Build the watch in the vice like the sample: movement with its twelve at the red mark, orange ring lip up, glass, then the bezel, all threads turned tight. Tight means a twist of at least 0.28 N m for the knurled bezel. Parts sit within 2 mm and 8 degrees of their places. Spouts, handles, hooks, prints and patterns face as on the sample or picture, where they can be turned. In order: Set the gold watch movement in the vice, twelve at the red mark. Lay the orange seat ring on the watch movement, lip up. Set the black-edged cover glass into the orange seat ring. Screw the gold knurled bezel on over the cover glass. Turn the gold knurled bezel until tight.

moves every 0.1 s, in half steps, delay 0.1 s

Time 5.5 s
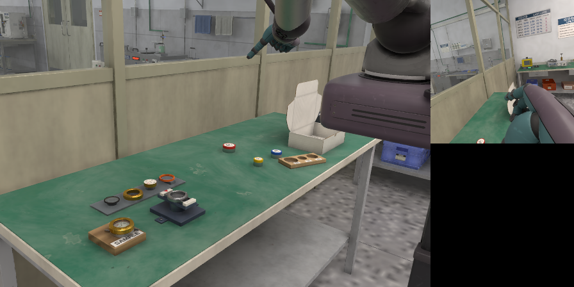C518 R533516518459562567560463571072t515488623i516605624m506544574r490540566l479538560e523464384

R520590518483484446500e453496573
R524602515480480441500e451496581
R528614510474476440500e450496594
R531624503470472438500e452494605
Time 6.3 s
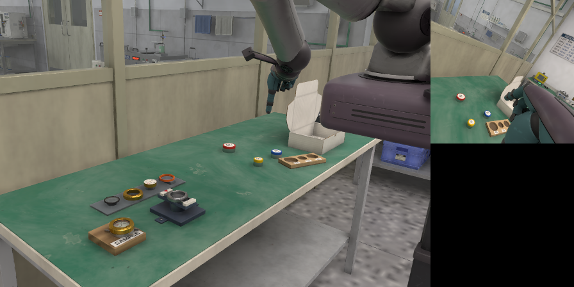C518 R541551519493591542514459590072t515488623i516606624m506544574r490540566l479539560e509464411

R516638446458452459500e487490649
R505630436459448468500e498490654
R492620428461446478500e510490657
R477606424464446486500e523492656
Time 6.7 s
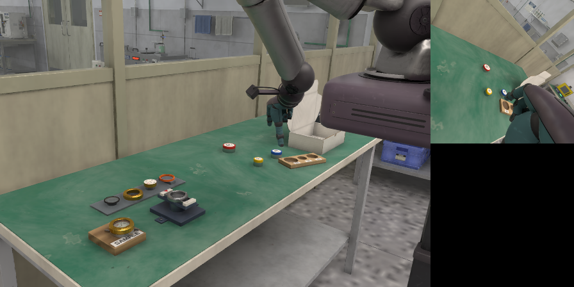C518 R544577509511598518477485596072t515488623i516606624m506544574r490540566l479539560e506463440

R461590420469446497500e533490656
R444572424475446505500e545490653
R431552431480448513500e556494648
R418532442487450521500e566496641
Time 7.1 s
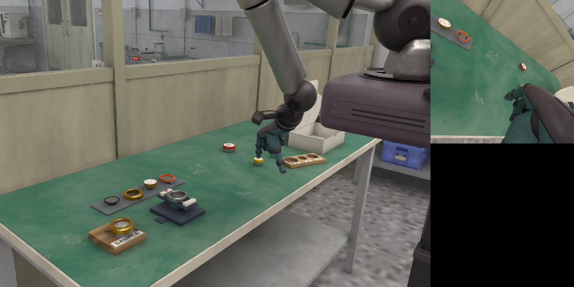C518 R538592495510599505449501586072t515488623i516606624m506544574r490540566l479539560e512462464

R412514456496456527500e571496633
R410502474503460529500e575504625
R412494492509466530500e578512616
R418486507513470530500e579516606
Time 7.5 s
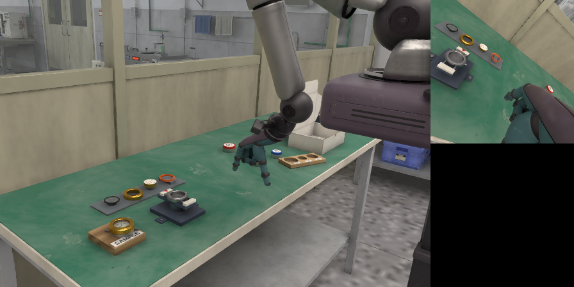C518 R523595488496600503429495570072t515488623i516606624m506544574r490540566l479539560e523462484

R425480517516476530500e579520596
R432472524517482529500e576518584
R439468531519486528500e574518573
R447464536521490524500e567516561
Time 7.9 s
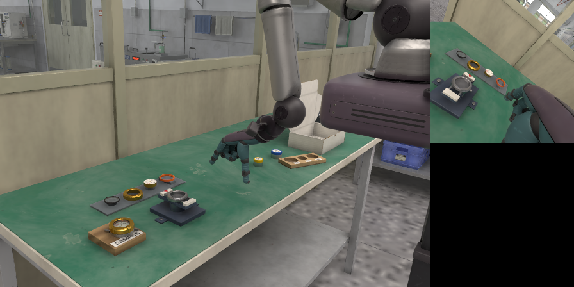C518 R511592491481598510423479560072t515488623i516606624m506544574r490540566l479539560e532464495

R455464537520492523500e564514551
R463464535518496519500e553510539
R472468531517498518500e544508533
R480474523513498513500e536510524
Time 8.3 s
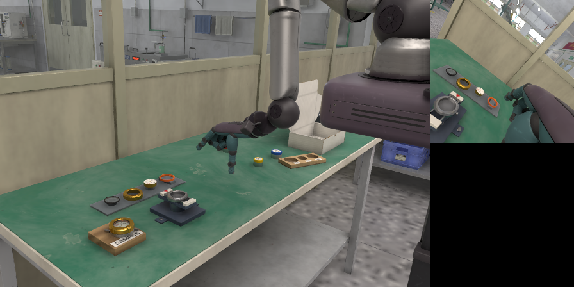C518 R501585498467592520424461552072t515488623i516606624m506544574r490540566l479539560e544466505

R488482518511500509500e525506519
R492488510e514504510
hold
hold
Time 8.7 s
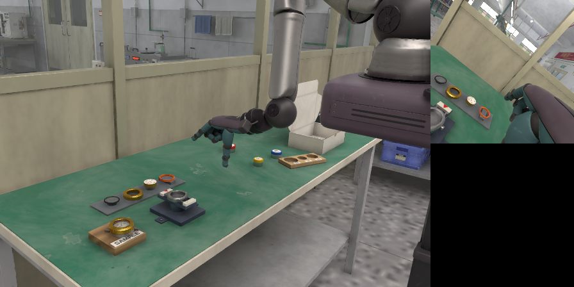C518 R498582501463589525426455550072t515488623i516606624m506544574r490540566l479539560e548467508

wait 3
R503500498
R505498497
hold
hold
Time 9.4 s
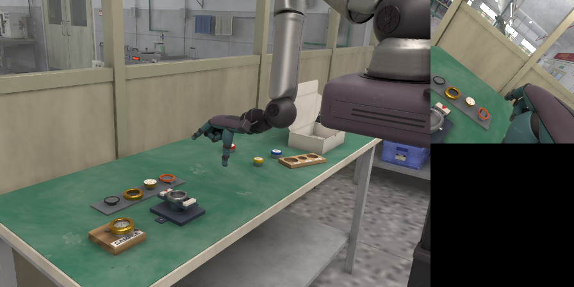C518 R499582501462589525426455550072t515488623i516606624m506544574r490540566l479539560e548468508

hold
hold
R480504509496488493500t500511501i500489501
R455510519491478487500
R424520530489468481500t500513501i500487500
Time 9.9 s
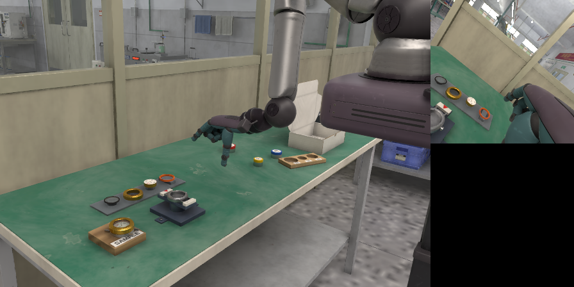C518 R496583502464591522423458547059t515496624i516596625m506544574r490540566l479539560e547465507

R404530536489462476500t500510497i499487489
R390538538489460473500t500511491i500486484
R387544540489460473500t501513483i501490484
R389550539491460472500t501514493i500496502m500500499r500500499l500500499
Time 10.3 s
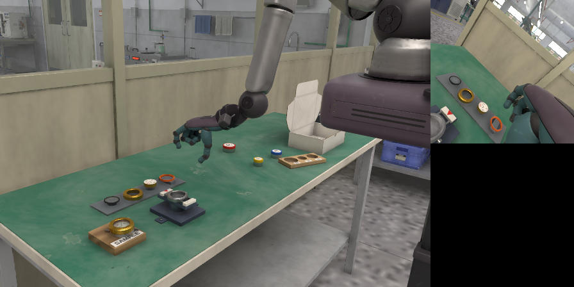C518 R479589507473596509409472531036t516511616i516579610m506544574r490540566l479539560e544464504

R390554538493460471500t499501496i500499497m500500501r500500499l501500500
R395558534494460470500t499501499i500497498m501500500
R404562533497460471500t500510495i502488491m500500498r500500498l500500498
R426560533501464473500t500499497i500502498m500500499r500500501l500500501
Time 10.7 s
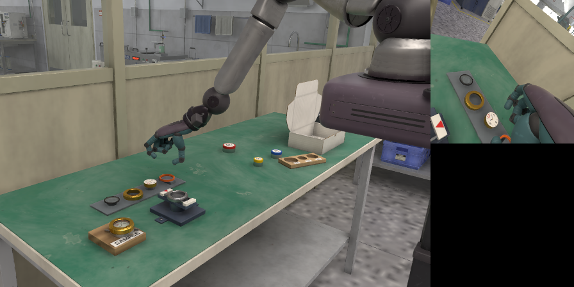C518 R461599511489599500401489509027t515517611i516574608m507544574r490540565l479539559e546479510

R452554532503468476500t500498497m500500501r500500501l500500501e552666535
R477536523502478484500t500494498e524612510
Rm500500501e504556499
hold
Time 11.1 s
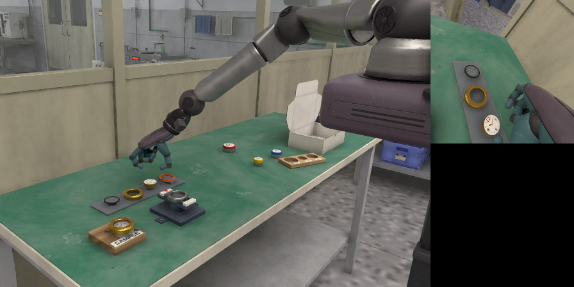C518 R455607516500600500400500494031t516516608i516579607m506544574r490540566l479539560e553501514

hold
R502500499500500500500
hold
hold
R497524502
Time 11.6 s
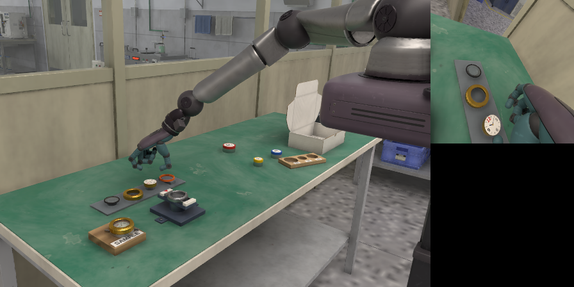C518 R455607516500600500400500494031t516515607i516579607m506544574r490540566l479539560e553501514

R494550506
R494560506
R497550502
R500532500
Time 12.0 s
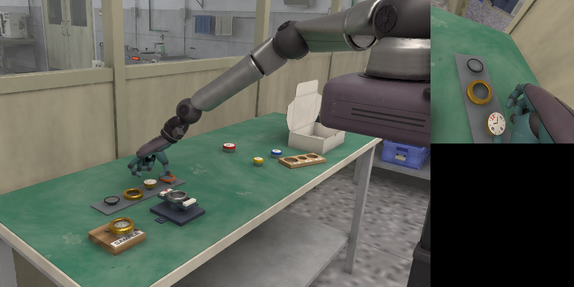C518 R454615517500600500400500494031t516515607i516579607m506544574r490540566l479539560e552510513

R501518497
R502508499
hold
hold
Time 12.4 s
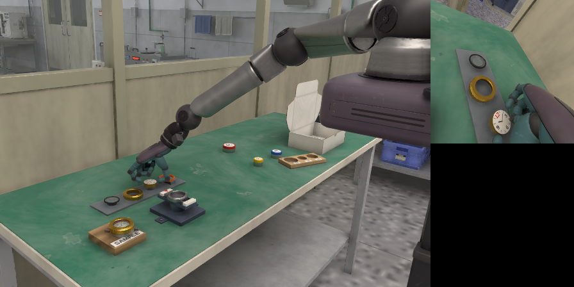C518 R454617517500600500400500494031t516515607i516579607m506544574r490540566l479539560e552512512

hold
Rt501503499i501495500
Rt501504499
Ri501495500
Rt500505500i500495500
Rt500504500i500495500
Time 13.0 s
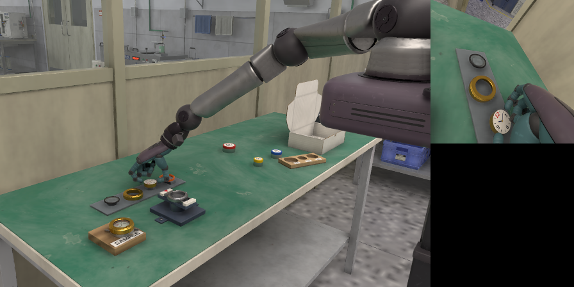C518 R454617517500600500400500494025t517519607i517574607m506544574r490540566l479539560e552512512

Ri500495500
Rt500498500i500499500
Rt500501499i501497499m500500499r500500499l500500499
Rt500502499m500500497r500500498l500500498
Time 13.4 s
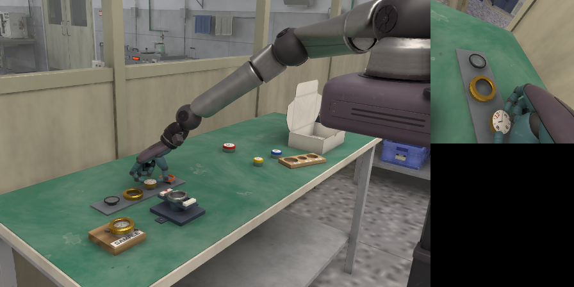C518 R454617517500600500400500494022t516520607i517570608m506544574r490540566l479539560e552512512

R502498499t500505499i500496499r500500497l500500497
Ri500496499m500500497
R502498499i500495499m500500498r500501498
R502496499t501505499m500500498r500501498l501501498
R502494499t501505498i501494498m500500498r500501498
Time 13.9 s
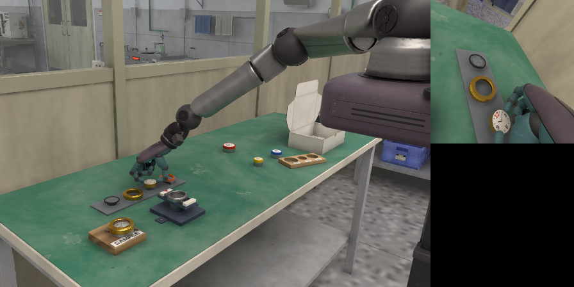C518 R454617517500600500400500494020t516522607i517570608m506544571r490540563l478539557e552512512

R502490499500502500500t500507498i501492498m500500498r500501498
R501488497500516500500
R501488497500532500500t500508498i501491497m500500497r500501498l500500498
R502486496500544500500t500506498i501493497m500500497r500500497
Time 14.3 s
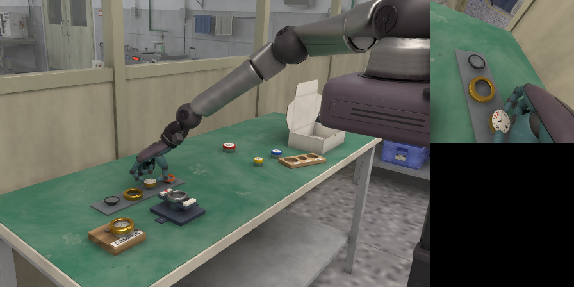C518 R454616517500600500400500496020t517522607i517570608m506544568r490542561l479540555e551510512

R503482498500548500500m500500497l500500498
R503474498500550500500t500507497i501492496m500500497r500501497l500501498
R504468499500550500500t501508497i502491496m500501498
R508462497502552499500t501509497i502489496m500501498l500501498
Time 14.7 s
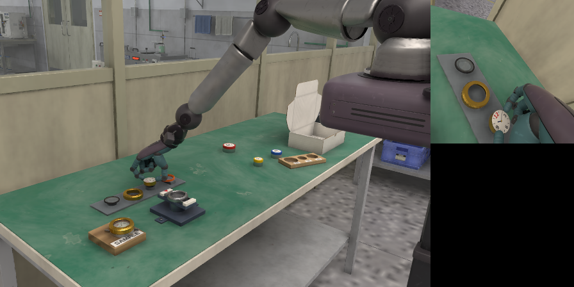C518 R454614515500600499403500524020t517522607i517570608m506544564r490542557l479541552e528487498

R512460492502552499500t501511496i502488495r499501499
R516460484503552501500t500512496
R520462477503552501500i502487494
R526466468502550499500
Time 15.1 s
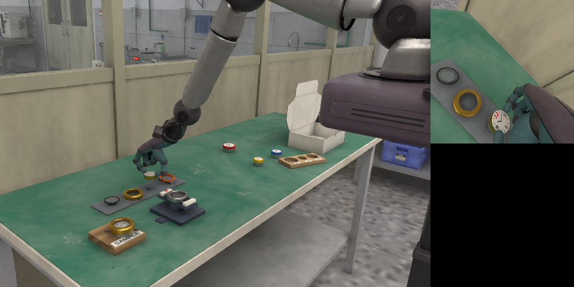C518 R456608514500600499414500551020t517522607i517570608m506545563r490543556l478541551e512477476

R530470463502550499500t501513495
R534476458501550497500
R536478457502552499500
R537482455499552498500
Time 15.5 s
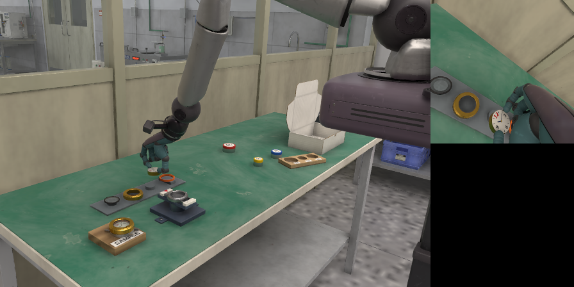C518 R460603508500600500432500573020t517522607i517570608m506545563r490543556l478541551e504474452

R539484454499552498500
R538488453499550498500
R536490454502550499500t500511496i502488495
R538492453502550499500t501512496i503487494
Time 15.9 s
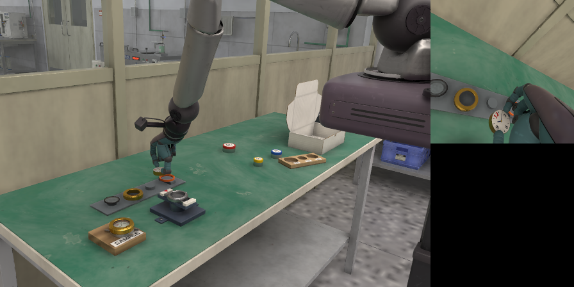C518 R466600500500600499455500590020t517522607i517570608m506545563r490543556l478541551e502477429

R536492454502550499500
R536492454500550500500
R535494455500550500500t500511496e527554390
R535496455500550500500
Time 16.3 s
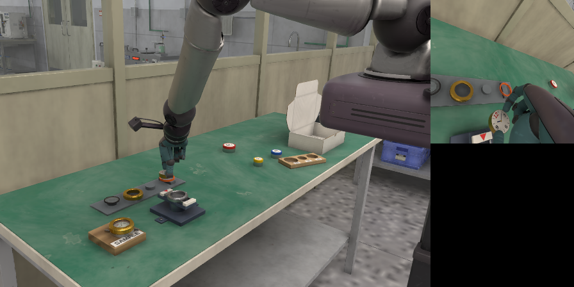C518 R470599494500600500479500598020t517522607i518570608m506545563r490543556l478541551e504484412

R534500458500550500500
R532502462500550500500t501511496
R528506467499550498500t501512496i501487494
R524510472499550498500
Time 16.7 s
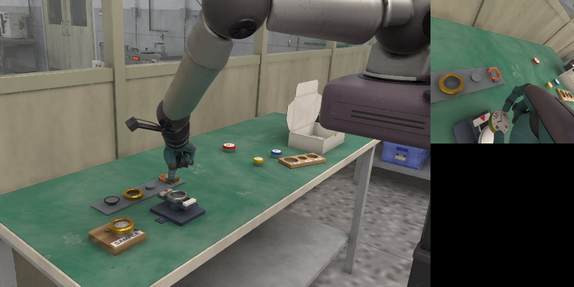C518 R475599487499600500507500600020t516522607i518570608m506545563r490543556l478541551e508492398

R519514478499548498500
R513514487502534499500
R507516493500520500500
hold
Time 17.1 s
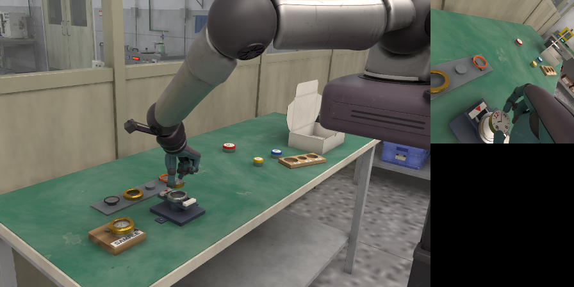C518 R479602482500600500534500594020t517522607i517569608m506545563r490543556l478541551e510499394

R503506501
hold
hold
hold
